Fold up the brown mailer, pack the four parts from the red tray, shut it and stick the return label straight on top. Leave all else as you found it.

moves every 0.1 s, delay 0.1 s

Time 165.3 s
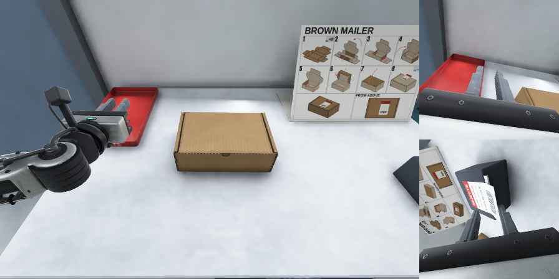C546 R637586288487570570498571429036e609569190 L447569347504512599600500496024e380554262 E500545

hold
hold
hold
hold
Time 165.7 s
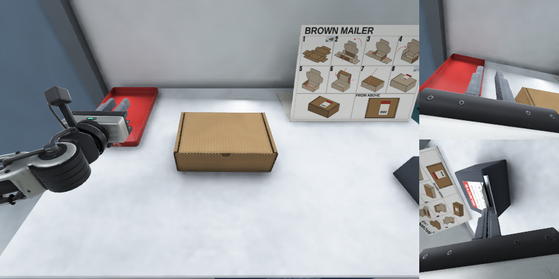C546 R637586288487570570499571429000e609569190 L447569347504512599600500496024e380554262 E500545

hold
R500487503 L506501501495503500476
R500473505e510493507 L512501502490506500500
R500466507e512491509 L515500503488507500500
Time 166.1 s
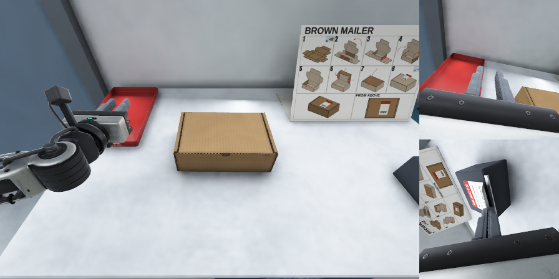C546 R637584288487570570498571429000e610568190 L448569347506515599600500494023e380554263 E500545

R497466508e512491511 L516500503487507500500
R487469514 L516500502487507500500
R475475520 L515501502488507500500
R464484524 L515501503488507500500
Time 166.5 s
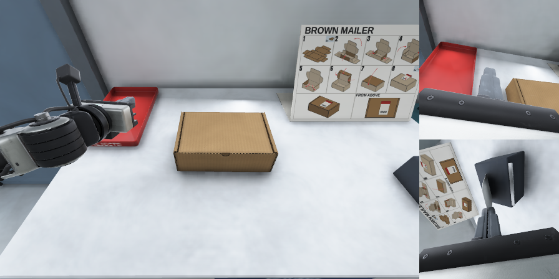C546 R635570292487570570498571429000e615563195 L454569348515533593599499484000e381550266 E500545

R458491526e510491513 L515501503488507500500
R455495527500501500500e511491517 L515501502488508500500
R454495528e514486520 L514501502488508500500
R452495526e515483523 L515501502487507500500
